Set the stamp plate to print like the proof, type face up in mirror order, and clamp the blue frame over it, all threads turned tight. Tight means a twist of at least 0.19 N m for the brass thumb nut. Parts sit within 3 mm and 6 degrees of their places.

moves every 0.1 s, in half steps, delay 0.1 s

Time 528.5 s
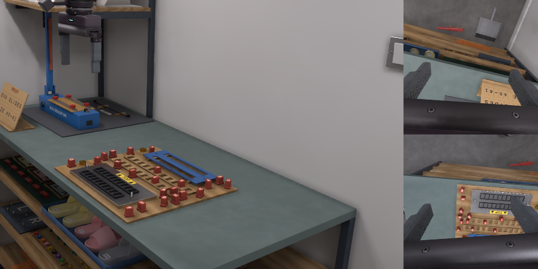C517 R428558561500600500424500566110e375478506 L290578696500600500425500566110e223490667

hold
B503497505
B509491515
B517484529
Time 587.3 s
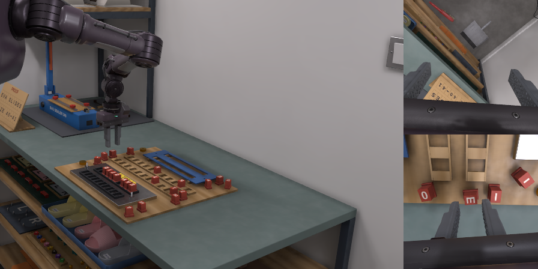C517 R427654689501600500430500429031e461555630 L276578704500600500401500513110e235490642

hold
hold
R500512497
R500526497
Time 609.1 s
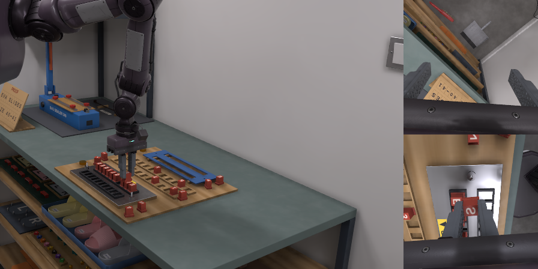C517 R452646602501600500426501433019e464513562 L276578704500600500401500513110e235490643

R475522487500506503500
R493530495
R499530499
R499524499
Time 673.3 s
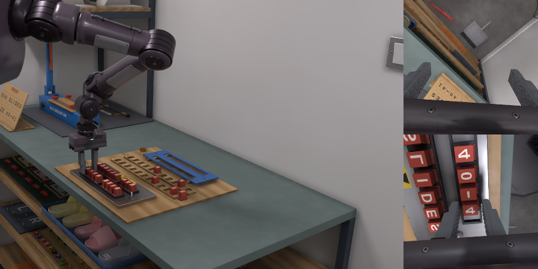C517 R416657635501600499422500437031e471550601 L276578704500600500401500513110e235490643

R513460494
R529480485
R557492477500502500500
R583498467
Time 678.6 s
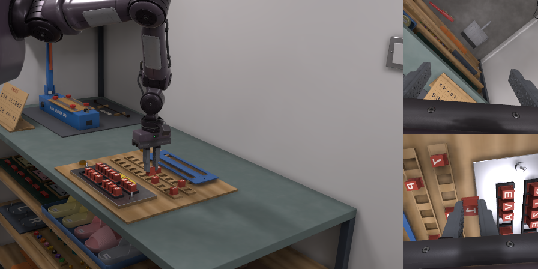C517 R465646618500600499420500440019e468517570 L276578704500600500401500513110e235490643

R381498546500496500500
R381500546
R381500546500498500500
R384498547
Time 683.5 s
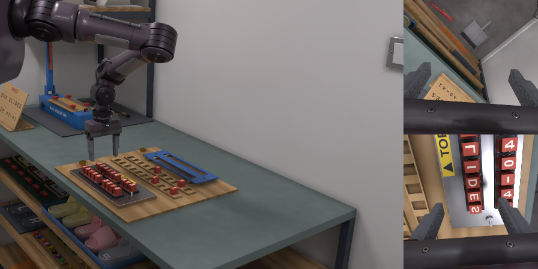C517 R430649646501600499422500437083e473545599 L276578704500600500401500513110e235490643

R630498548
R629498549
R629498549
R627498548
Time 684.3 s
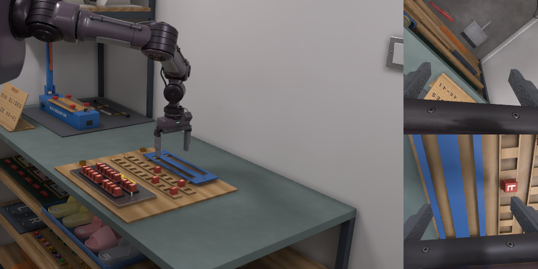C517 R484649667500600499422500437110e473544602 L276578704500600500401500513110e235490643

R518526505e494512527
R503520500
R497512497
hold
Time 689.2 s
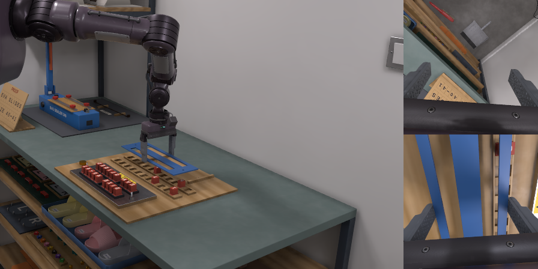C517 R468650652501600500423500437099e474538591 L276578704500600500401500513110e235490643

R404498422
R406498420
R411498426
R422498436
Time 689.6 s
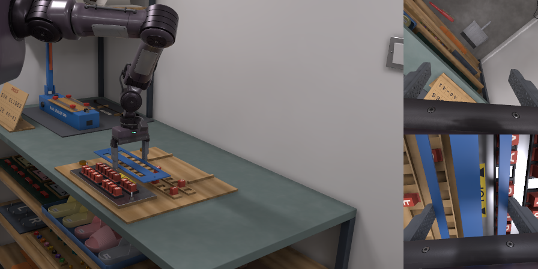C517 R447650634501600500423500437099e473532584 L276578704500600500401500513110e235490643

R443502454500500500500
R465508469
R484516485
R496520496
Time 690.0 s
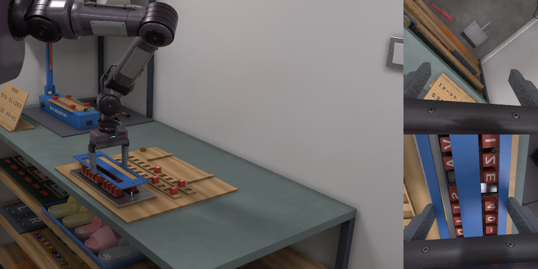C517 R434651624501600500422501437099e473531584 L276578704500600500401500513110e235490643

R500512500
hold
hold
hold
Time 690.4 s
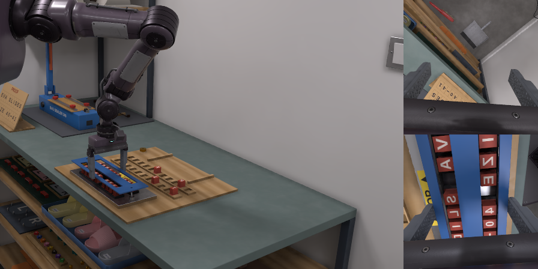C517 R434654624501600500423500437099e473533585 L276578704500600500401500513110e235490643

hold
hold
R500500497
hold
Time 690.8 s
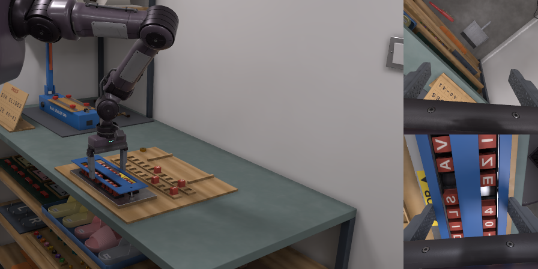C517 R434654624501600500423500437099e473533585 L276578704500600500401500513110e235490643

R499498499
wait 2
R499500499
R500502497
R500506497
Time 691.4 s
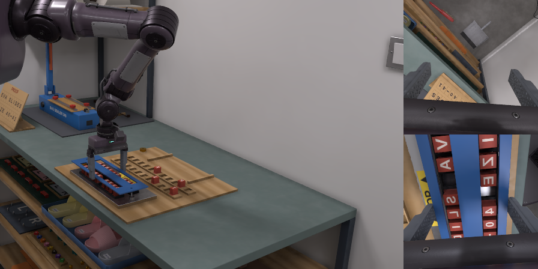C517 R434655624501600500423500437099e473533585 L276578704500600500401500513110e235490643

R499508499
R499508499
R499506499
hold
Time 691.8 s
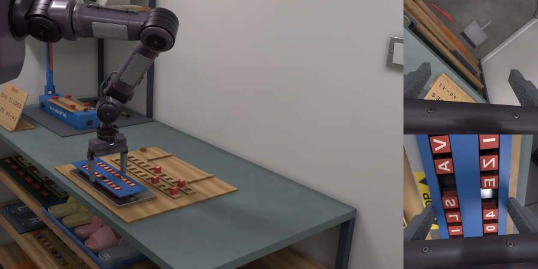C517 R434657624501600500422500437099e473535586 L276578704500600500401500513110e235490643

hold
R500498497
hold
hold
R497504497
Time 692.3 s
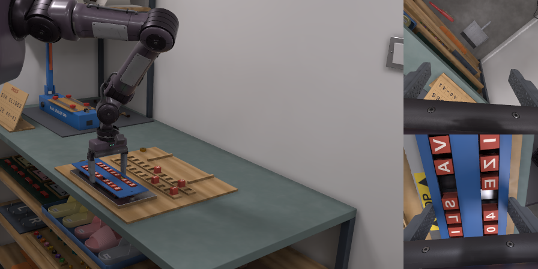C517 R434657623501600500422500437099e473535586 L276578704500600500401500513110e235490643

R497510497
R499510499
R499508499501500501500
R499504499
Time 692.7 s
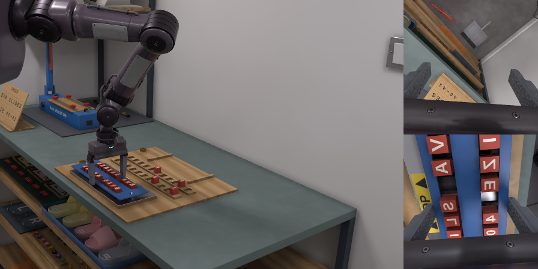C517 R434659623501600500423500437099e473536587 L276578704500600500401500513110e235490643

R500502497
R499500499
hold
hold
hold
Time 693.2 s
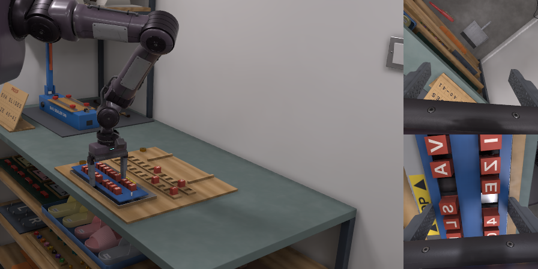C517 R434660623500600500423500437099e473537587 L276578704500600500401500513110e235490643

R499500499500500500511
hold
hold
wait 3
R500474497
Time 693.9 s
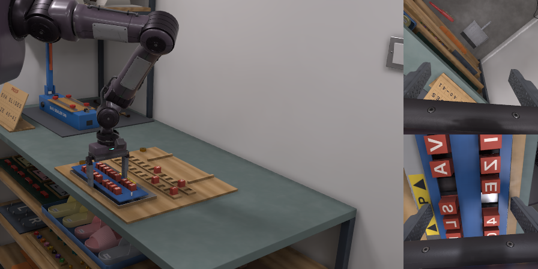C517 R434660623500600500423500437110e473537587 L276578704500600500401500513110e235490643

R499450499501496499460
R496446504501480499460
R491454511500460500460
R483472523500432500500
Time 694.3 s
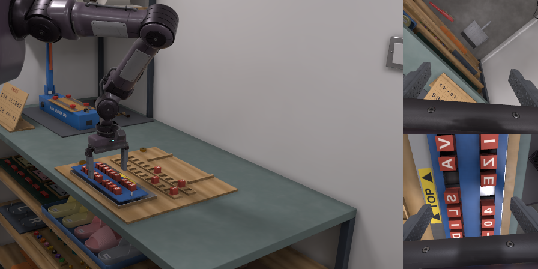C517 R433652624500600501427501432110e473532584 L276578704500600500401500513110e235490643

R475490532500408500460
R469498541499398499460
R467500545499394499460
R467500548500394500466e498542552
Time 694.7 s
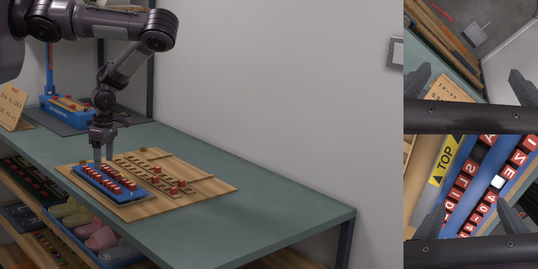C517 R428648631500600500483500401070e474537588 L276578704500600500401500513110e235490643

R466500546500394500500
R467498545500394500500
R466500543500394500500
R466500546501394499500
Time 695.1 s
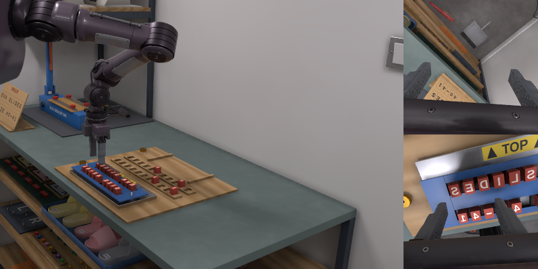C517 R421649642500600500561500421059e473545600 L276578704500600500401500513110e235490643

R467498545500394500500
R467498545500394500500
R466500546500394500500
R466500546500394500500e476516561
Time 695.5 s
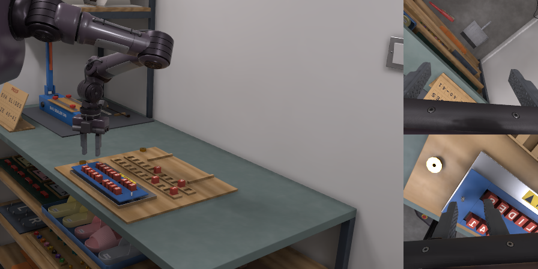C517 R414649653500600500600500490036e469552612 L276578704500600500401500513110e235490643

R467498545501394501500e477506558
R469500541501396501500
R472506535500400500500
R481518524501422499500
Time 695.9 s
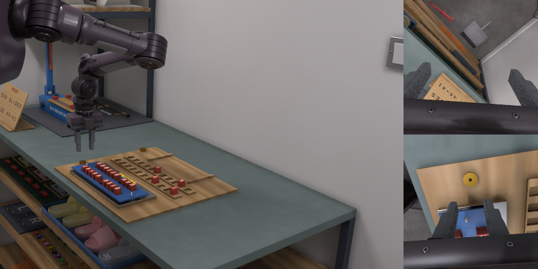C517 R406649663500600500575500566036e464555624 L276578704500600500401500513110e235490643

R489526515503448500500
R496528504500474500500
R499524499500492500500
R500512497
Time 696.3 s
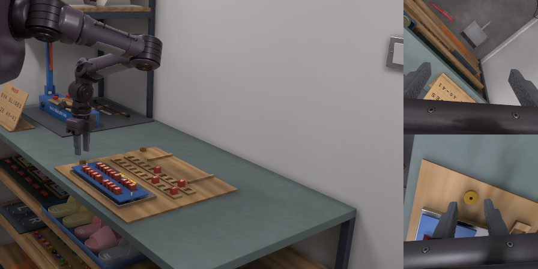C517 R403654667500600500541500591036e461557629 L276578704500600500401500513110e235490642

hold
R501500499
hold
R500502497
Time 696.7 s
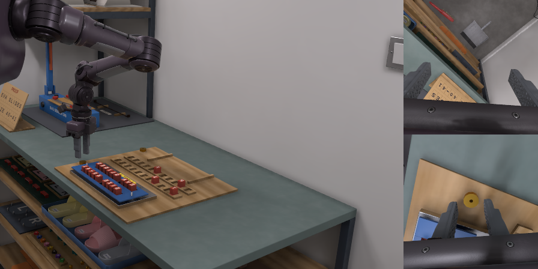C517 R404656667500600500540500592036e460558629 L276578704500600500401500513110e235490642

R500514497
R501526499
R501528499
R501524499
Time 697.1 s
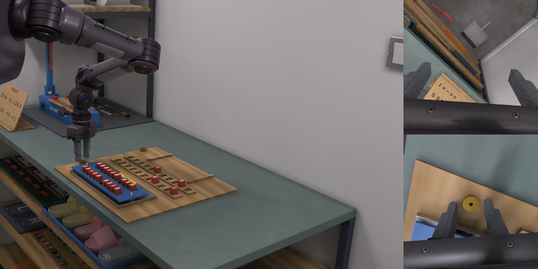C517 R404660667500600500540500591036e460559629 L276578704500600500401500513110e235490643

R500518497
R500510497
hold
hold
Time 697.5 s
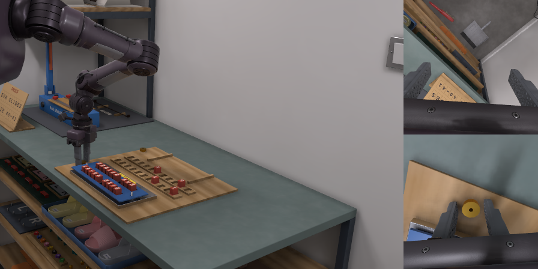C517 R404664667500600500540500592036e459561629 L276578704500600500401500513110e235490643

hold
hold
hold
R501500499
hold
hold
hold
R501498499500500500464
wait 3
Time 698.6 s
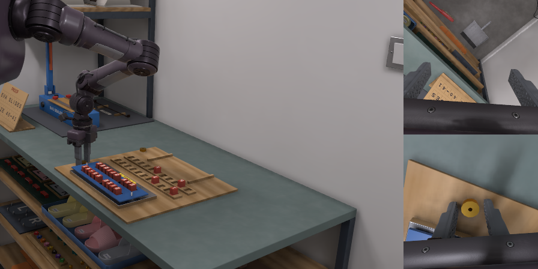C517 R404664667500600500540500592031e459561629 L276578704500600500401500513110e235490643

hold
hold
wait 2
R499472499
R500446494500496500500
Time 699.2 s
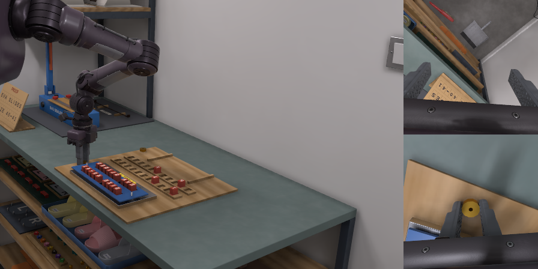C517 R404664667500600500540500591024e459561629 L276578704500600500401500513110e235490643

R507440483500482500500
R513446467500464500500
R526462445500440500500
R533480428500422500500
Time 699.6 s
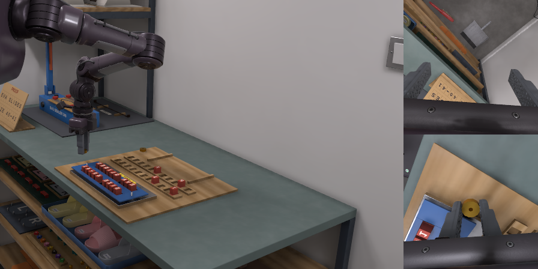C517 R406651663500600501521499598024e463555625 L275578704500600500401500513110e235490642

R528498438500432500500
R518510460500454500500
R508518479497476500500
R502520493
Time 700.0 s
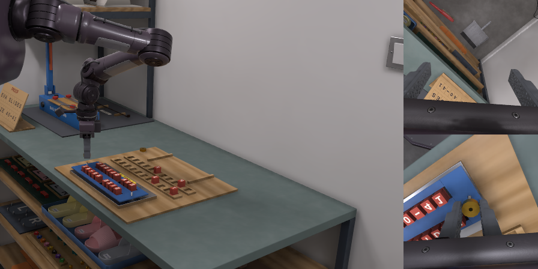C517 R412651651500600500477500597024e469550615 L276578703500600500401500513110e235490643

R499514499
R499504499
hold
hold
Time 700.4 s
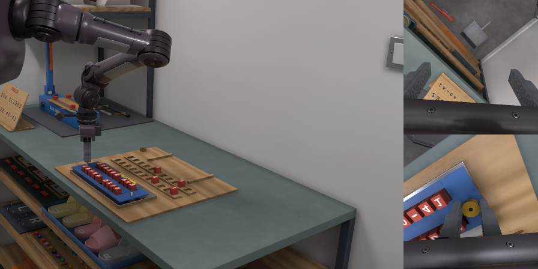C517 R411654651500600499475500597024e468551615 L276578704500600500401500513110e235490643

hold
R500504500
R499508501
R499510501501498499500
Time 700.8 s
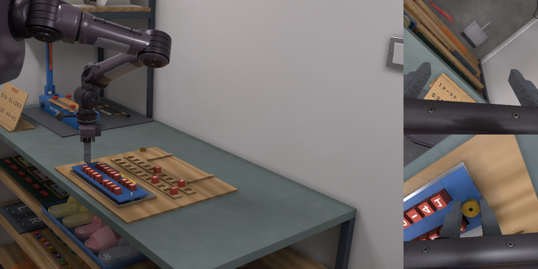C517 R412654651500600499475500597024e468552615 L276578704500600500401500513110e235490643

R500510500
R500508497
R500508497
R500506497
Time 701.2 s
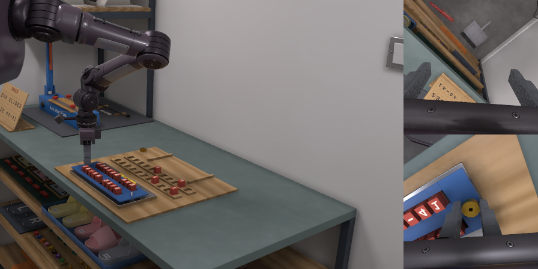C517 R411656651500600500475500597024e468553616 L276578704500600500401500513110e235490643

hold
hold
R500502500500530500500
R500502497500564500500
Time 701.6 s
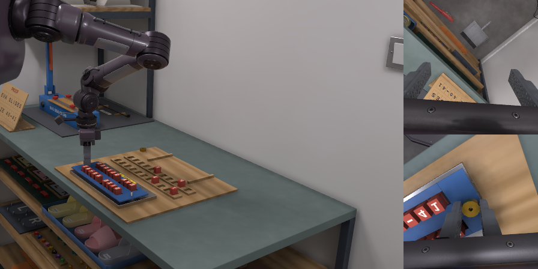C517 R411657651500600500475500597024e468553616 L276578704500600500401500513110e235490643

R500502497501588501500e499502499
R500502497501602501500
R500500497500608500500
R500500497500610500500
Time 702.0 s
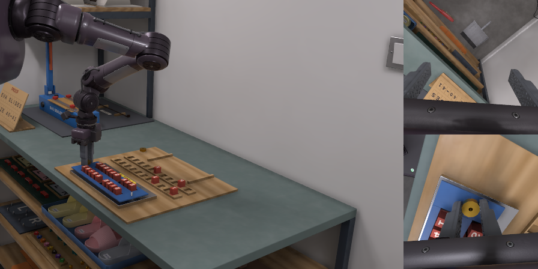C517 R411657651500600500545500589024e468553615 L276578704500600500401500513110e235490643

R500500497500610500500
R500500497500608500500
R499500499500608500500
R499500499500610500500
